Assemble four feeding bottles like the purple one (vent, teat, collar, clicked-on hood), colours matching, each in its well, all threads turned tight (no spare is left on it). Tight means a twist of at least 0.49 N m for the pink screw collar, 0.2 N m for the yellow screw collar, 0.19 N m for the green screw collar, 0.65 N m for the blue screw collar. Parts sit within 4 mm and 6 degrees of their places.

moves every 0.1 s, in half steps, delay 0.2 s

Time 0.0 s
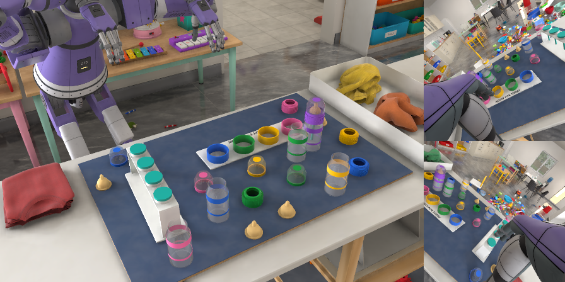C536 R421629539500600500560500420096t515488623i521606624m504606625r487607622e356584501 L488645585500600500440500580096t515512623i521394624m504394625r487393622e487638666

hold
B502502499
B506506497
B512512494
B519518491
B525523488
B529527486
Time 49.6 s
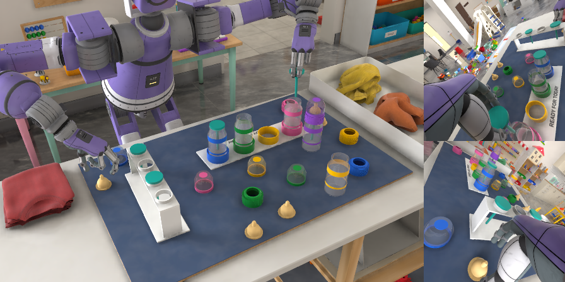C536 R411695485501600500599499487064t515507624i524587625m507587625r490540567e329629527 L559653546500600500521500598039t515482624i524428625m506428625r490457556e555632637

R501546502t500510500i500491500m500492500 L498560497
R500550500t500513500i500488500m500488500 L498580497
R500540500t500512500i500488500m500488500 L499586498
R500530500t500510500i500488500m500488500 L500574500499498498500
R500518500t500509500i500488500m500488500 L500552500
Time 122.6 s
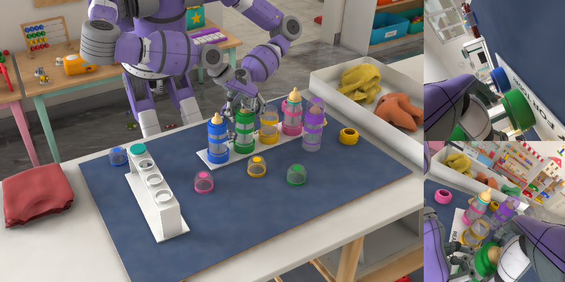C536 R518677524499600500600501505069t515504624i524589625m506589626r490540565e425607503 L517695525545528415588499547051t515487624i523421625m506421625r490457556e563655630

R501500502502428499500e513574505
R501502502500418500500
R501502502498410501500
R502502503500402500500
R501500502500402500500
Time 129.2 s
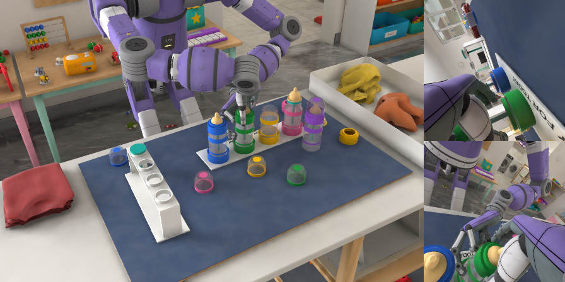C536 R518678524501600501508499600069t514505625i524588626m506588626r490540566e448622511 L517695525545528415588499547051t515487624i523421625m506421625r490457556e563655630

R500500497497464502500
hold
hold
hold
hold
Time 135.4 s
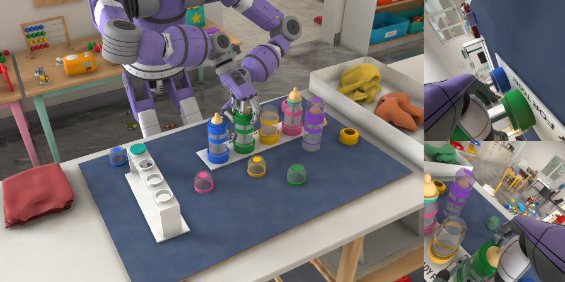C536 R517678523500600499566500425068t515505625i524588626m506588626r490540565e438609506 L517695525545528415588499547051t515487624i523421625m506421625r490457556e563655630

R500502500t500501500i500498500m500497500
R502506499t500507500i500493500m500492500
R502506499t500511500i500489500m500488500
R503506500500504500500t500510500i500489500m500488500
R500504500500520500500t500497500m500494500e519500506
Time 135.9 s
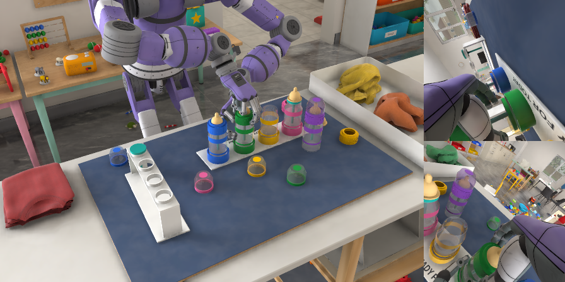C536 R518679523500600500566500425059t515509625i524584626m506583626r490540566e437609506 L517695525545528415588499547051t515487624i523421625m506421625r490457556e563655630

R500502500500536500500t501504500i499499500m500498499
R500502500500544500500t502516498i499496499m500494498r500500498
R500502500500546500500t503527496i499492499m500491497r500500497
R500502500500546500500t503528495i499489498m500488496r500500497e539510517
R500502500500546500500t503528495i499486498m500485496r500500497
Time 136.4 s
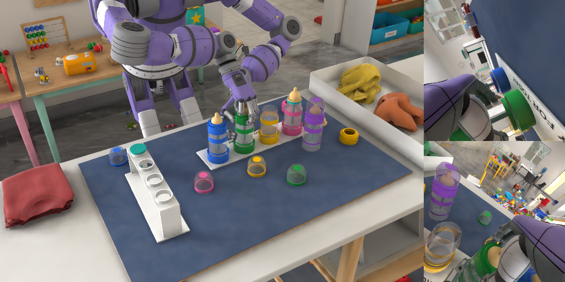C536 R518679523500600501544500410051t514511624i524578625m506578626r490540565e443611507 L517695525545528415588499547051t515487624i523421625m506421625r490457556e563655630

R500502500498546501500m500484496r500500497
R500502500500546503500r500500497
R502502499500546500500t504528495r500500497
R502502499500546500500e531512520
R500502500500546500500m499485496r500501497e531502520
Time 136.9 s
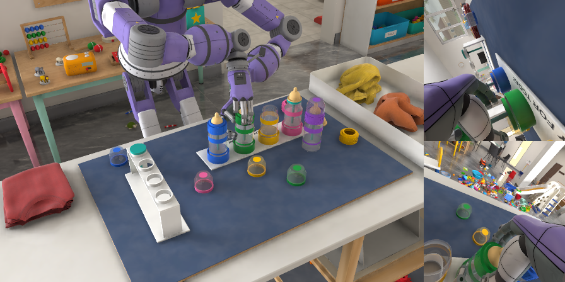C536 R518679523500600500501500400050t513512624i525577625m506577625r490540560e452615512 L517695525545528415588499547051t515487624i523421625m506421625r490457556e563655630

R500502500500546500500
R500500500500546500500t508528495
R500500500500544500500t511528495r500501499e523510518
R500500500500528500500
R500500500500498500500t514528495i497487498r500502499 L500500500500500500500
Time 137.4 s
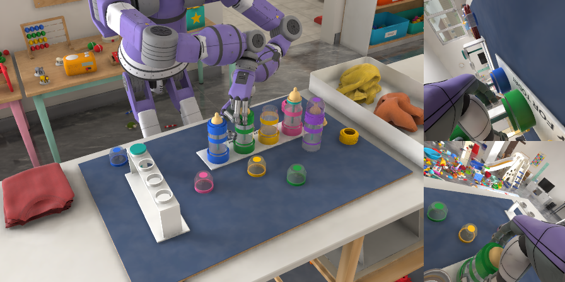C536 R518679523500600500460500408050t509513624i525577625m507578626r490541557e460618517 L516695525544528415589499546051t515488624i524422625m506421625r490457556e563655630

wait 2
Rt514528495
hold
Rt513526496i497488498m499486497 Lt503474495i499510499m500510498
Rt506512499i499494499m499494499 Lt501488499i500504500m500505500
R500498500t499500500i501500500m500501500 L498500501t500501500i500499500m500500501
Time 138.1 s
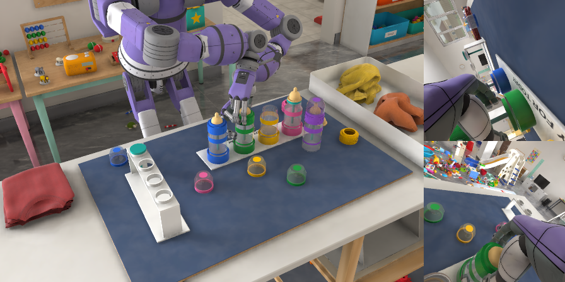C536 R518679523500600500459500409050t512512624i525577626m507578626r490543556e461618518 L516695525543528414590499544051t515488625i524422625m506422625r490457556e563654630

R500500500t500499500i500501500 Lm500499500
Rt501499500i500502500m500501500 Lt500501500i500498500m500498500
Rt501498500i499502500m500502500 Lt500501500i500498500m500498500
R500498500t501497500i500504500m500504500 L500500503t500503500i500496500m500496500
R500480500500488500500t503492500i500510500m500509500r500498504 L495498511t500508499i500491500m500491500r500502504
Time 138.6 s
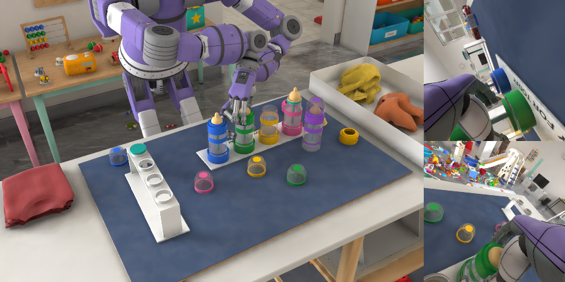C536 R518679523500600500458500409055t510510624i525579626m507580626r490543556e461618518 L516695526544528414589499545056t515491625i524420625m507419625r490457556e563655630

R500454500500468500500t504491500i499512500m500511500r500497506e483454483 L491494519t500510499i500487500m500487500r500501505
R493424497500452500500t503495500r500497507e466430473 L483484532509500506500t500507500m500490500r500501505
R483402493500442500500t502499500r500499506e443422464 L476474549524500513500i500495500r500501506
R455414481500436500500r500500504e406434454 L482474544532508514500
R420444466501436502500e368454448 L495482528535522512500
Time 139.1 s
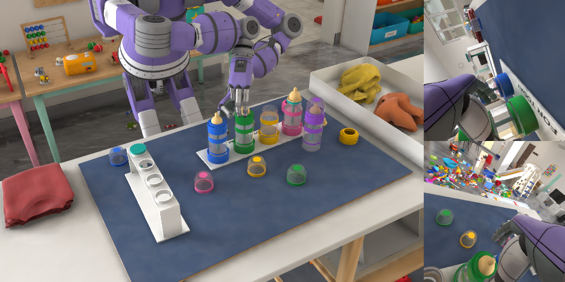C536 R517666523500600500483500401075t514501624i524592626m507592626r490540562e457609514 L513693531543534416589500546079t515501624i524406625m507406625r490459561e564653632

R403480456501438502500r500500501e339480452 L504484512537528511500
R400510455500438500500r500500501e329502469 L507484510537528511500r500500501
R413520463500446500500e344510487 L507486510531526510500
R432518472500458500500e377510503 L505488507523520508500
R444518476501466502500 L505492504520516508500
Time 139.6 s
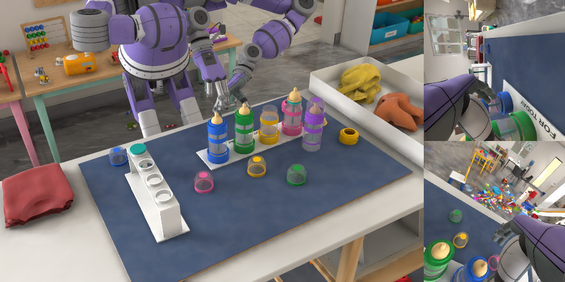C536 R494658513500600500542500409075t515502624i524592626m507592626r490540566e421599503 L512689538522563426597497526080t515501624i524406625m507406625r490460566e575633628

R447518476501470502500 L505494504519514506500
R448518478500470500500 L506480498515504507500
R447516476500468500500 L509458491510492508500
R448516478500468500500 L506446488507484507500
R449516477500470500500 L508444487506480508500
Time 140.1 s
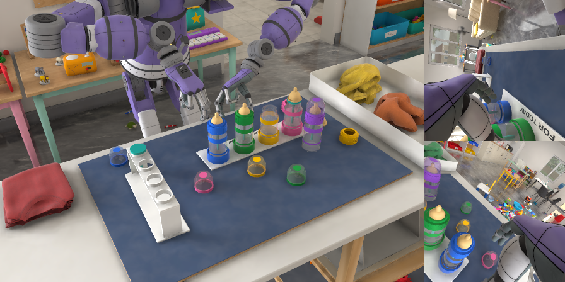C536 R479663507500600500569500428075t515502624i524592626m507592626r490540566e391603507 L513685540510576435599501516080t515501624i524406625m507406625r490460566e578616620

R448516475500468500500 L510446483507476510500
R447516476500468500500 L514448478507474510500
R447516476500468500500 L516450474508472511500
R448516478498468501500 L518452473506470513500
R449518477498468501500 L521460468506470513500
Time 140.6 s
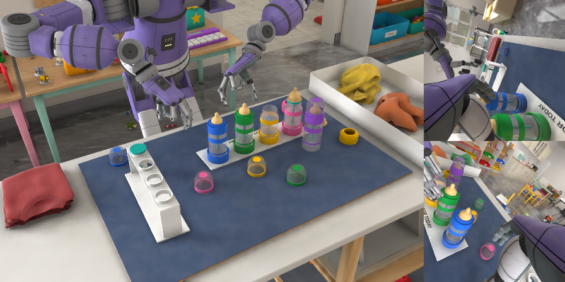C536 R465667501500600500587500451075t515502624i524592626m507592626r490540566e370606517 L516671535516581443593507536080t515501624i524406625m507406625r490460566e579610622

R449518477500468500500 L527472462507472510500
R447518476500468500500 L531482457507472510500
R447518476498466501500 L531484454506472513500
R455516481500466503500 L531496457506472513500
R462514485501466502500 L531512457507472510500
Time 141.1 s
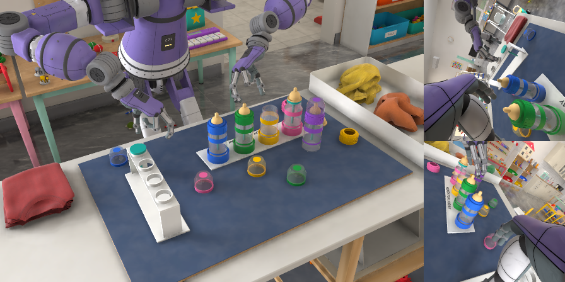C536 R450672495501600500598499479075t515502624i524592626m507592626r490540566e360608525 L523662526521587455578513561080t515501624i524406625m507406625r490460566e578608618

R469512487500468500500 L530526459507472510500
R471510486498468501500 L530528459507472510500
R479508491498476501500 L536536447508464514500
R492504496500488500500 L548552432511452519500
L555564425513444522500e478534435
